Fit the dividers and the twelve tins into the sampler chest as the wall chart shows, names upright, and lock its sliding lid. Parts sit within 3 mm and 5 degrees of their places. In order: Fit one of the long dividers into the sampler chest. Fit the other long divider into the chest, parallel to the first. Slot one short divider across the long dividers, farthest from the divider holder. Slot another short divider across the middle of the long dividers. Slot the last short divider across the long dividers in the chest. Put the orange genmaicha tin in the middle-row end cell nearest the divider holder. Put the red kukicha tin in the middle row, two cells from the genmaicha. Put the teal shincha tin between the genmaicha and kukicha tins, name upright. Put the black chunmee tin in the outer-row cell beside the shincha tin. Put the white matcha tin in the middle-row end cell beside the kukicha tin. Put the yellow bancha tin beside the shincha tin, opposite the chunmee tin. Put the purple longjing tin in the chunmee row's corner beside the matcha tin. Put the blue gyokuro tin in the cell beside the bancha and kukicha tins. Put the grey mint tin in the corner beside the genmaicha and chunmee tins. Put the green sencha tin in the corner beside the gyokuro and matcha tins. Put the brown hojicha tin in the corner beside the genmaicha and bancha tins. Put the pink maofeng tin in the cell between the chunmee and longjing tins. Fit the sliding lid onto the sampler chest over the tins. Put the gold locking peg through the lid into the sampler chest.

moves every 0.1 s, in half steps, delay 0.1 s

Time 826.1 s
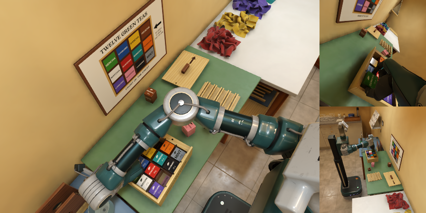C558 R455696303502600504555495583027t515518624i515575625m507545563r490542556l478541551e501631328

Rt500494500i500505500m500500502r500500501l500499501
Rt500493500i500505500m500499506r500498503l501498503
Rt500492500i500504500m500498507r500499506l501498505
Rt500497500m500499507
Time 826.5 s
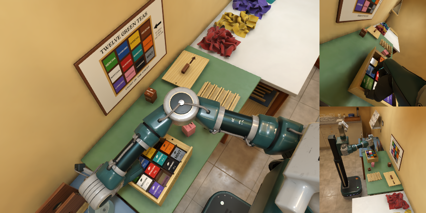C558 R455697303502600504555495583035t515512624i515580625m507544567r490540559l479540553e501631328

R501496499t500501500m500500505r500500503
R503490500m500501504r500500502l500500502
R503490511500494500500r500500502
R506492529500484500500r500500502l500500502e512498529
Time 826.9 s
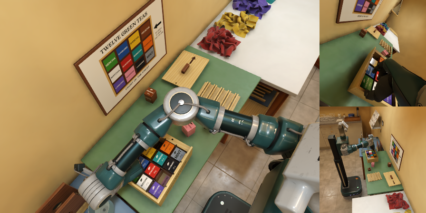C558 R455696303502600504555495583036t515512624i515581625m507544574r490540563l479539557e501630328

R509496562500470500500r500500502l500500502e528510565
R515496594499454501500r500500502e545504594
R518498624497442500500e569486615
R522498640499432501500e589470620
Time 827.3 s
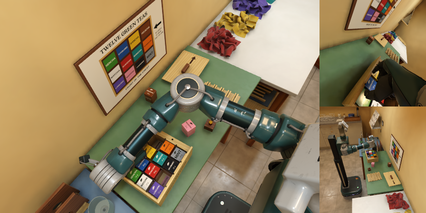C558 R456695317501600504533496594036t515512624i515581625m507544574r490540566l478539559e507631340

R523498649500428500500e606470619
R523498652500426500500e623474612
R521498650500426500500e636480603
R521498650500426503500e643494590
